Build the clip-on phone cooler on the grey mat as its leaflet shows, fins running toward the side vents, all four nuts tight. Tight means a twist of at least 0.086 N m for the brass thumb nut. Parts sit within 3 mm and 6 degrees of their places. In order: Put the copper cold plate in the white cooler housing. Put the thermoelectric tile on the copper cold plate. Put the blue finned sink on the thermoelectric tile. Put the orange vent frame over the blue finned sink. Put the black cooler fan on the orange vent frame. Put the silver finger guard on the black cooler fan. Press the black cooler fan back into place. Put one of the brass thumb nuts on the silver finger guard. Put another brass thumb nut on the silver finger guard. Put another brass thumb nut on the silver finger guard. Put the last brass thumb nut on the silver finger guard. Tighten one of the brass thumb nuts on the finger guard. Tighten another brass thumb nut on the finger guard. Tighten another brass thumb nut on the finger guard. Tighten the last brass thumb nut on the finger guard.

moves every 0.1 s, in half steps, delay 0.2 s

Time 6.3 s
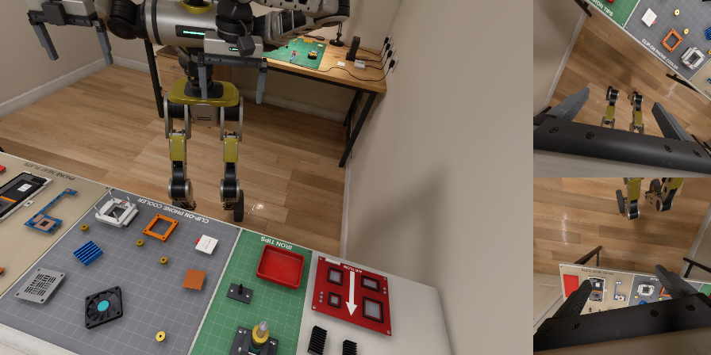C544 R400572409500600500600500509110e341529449 L491573384500600500400500491110e545529431

hold
R502502496500506500500 L505502506
R504504489500514500500 L510504515
R506504479500524500500 L524506530
R509506474500532500500 L538510549
R509508471500536500500 L551514564
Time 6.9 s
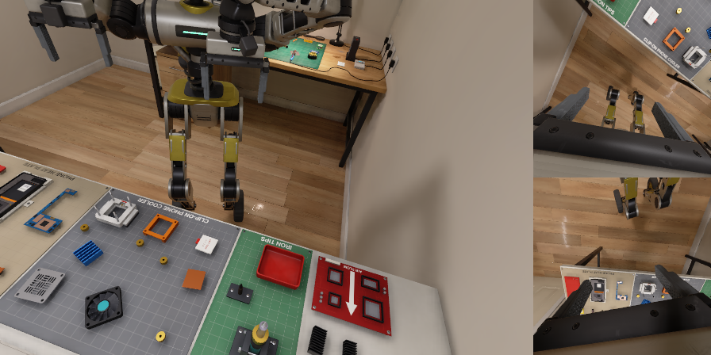C544 R400572408500600500600500502110e341529448 L493573387500600500400500491110e547529432

R509508471500536500500e513498478 L557514575
R509508471500536500500e513500478 L560516581
R509510471498536501500 L561518582
R509508474498532501500 L559516576
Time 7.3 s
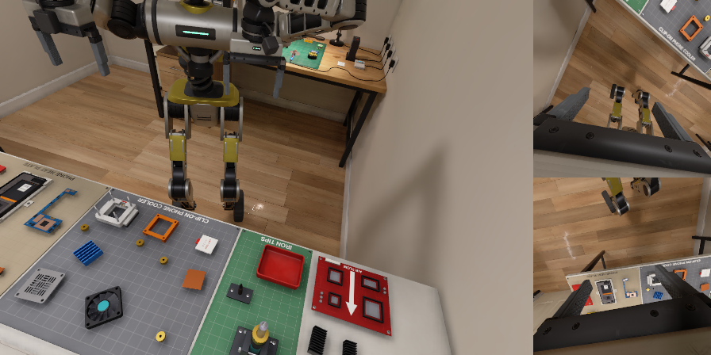C544 R402574401500600500597500476110e344527445 L504576401500600499400500491110e559531441

R507506478500526500500 L553514570e551526567
R504504486500518500500 L542510554
L527508537
L514504519
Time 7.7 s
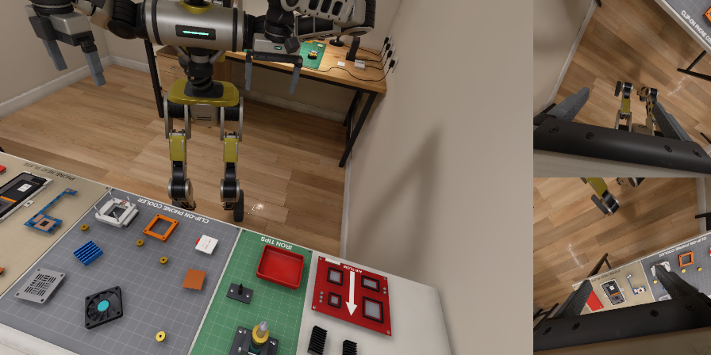C544 R403575396500600501589501455110e347526441 L516580416500600499400500491110e573537456

hold
hold
hold
B501500502
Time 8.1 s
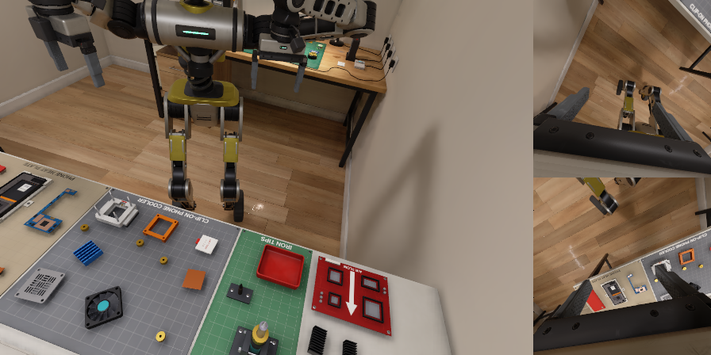C544 R404575396499600500588501453110e348526441 L518580420500600500400500491110e576540461

B502500509
B504500518
B505500527
R502500499 L501500502 B507500536
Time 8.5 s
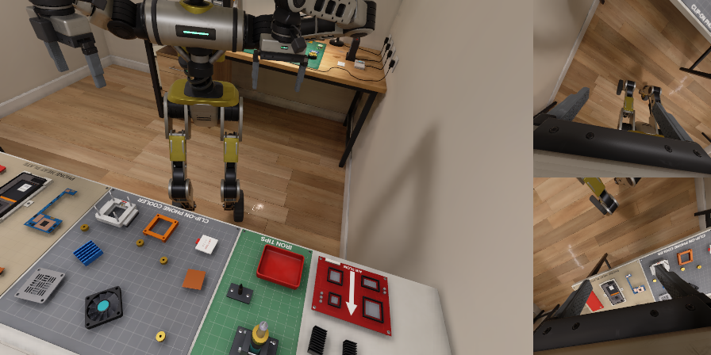C544 R404575395500600500589500454110e348526439 L519580420500600500400500490110e576540462

L501500502 B509500544
R502500499 B511501552
B513501558
B514501564
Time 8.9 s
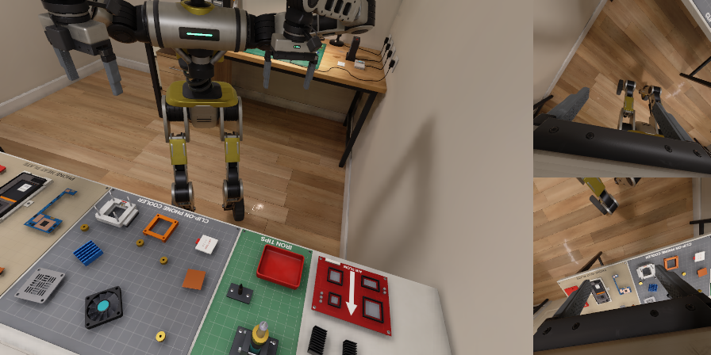C544 R415575388500600500593500464110e355526426 L526580424500600500402500480110e579540471

B515501570
L501500502 B516501575
R503500500 B517501579
B517501581
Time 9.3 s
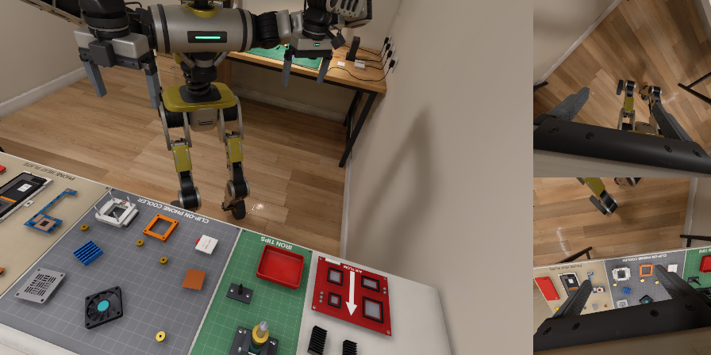C544 R441575375499600500599501484110e370526403 L541580435500600500408500460110e583540490

B517501582
B517502583
B518502583
B517501582
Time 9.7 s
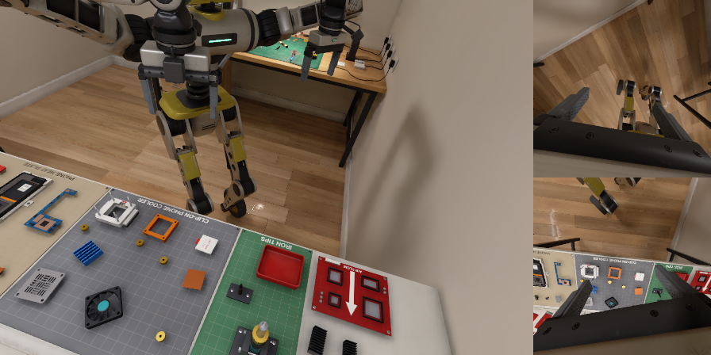C544 R471575368499600500600501509110e396526378 L554580451500600500421500439110e581540513

B517501579
B516501575
B515501571
B514501566
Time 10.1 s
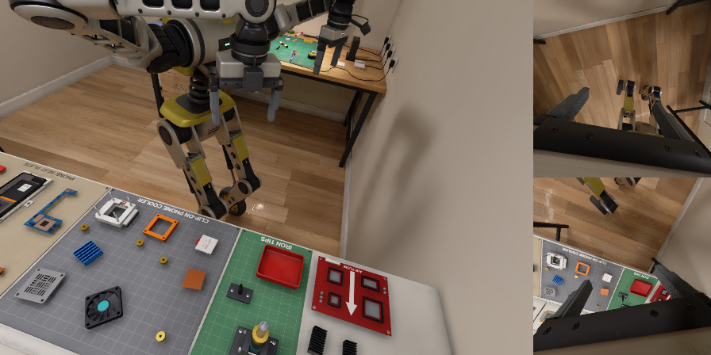C544 R502575369499600500595501532110e428526360 L563580469500600500438500422110e574540537

B513501560
B511500553
R499500498 B509500546
L499500498 B508500538
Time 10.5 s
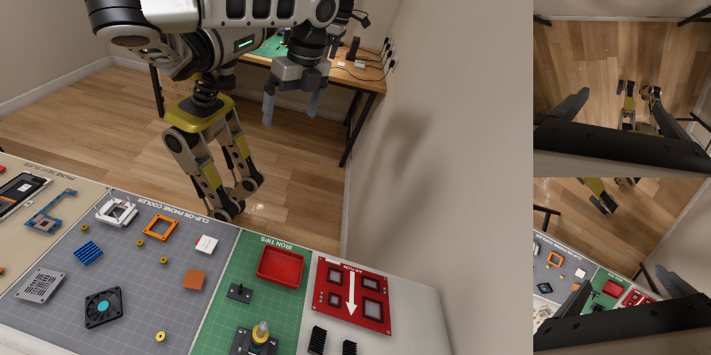C544 R527575375499600500587501550110e456526352 L568580485500600500454500411110e565540554

B506501529
B504500520
R497500500 B502500511
L500500497 B502500502
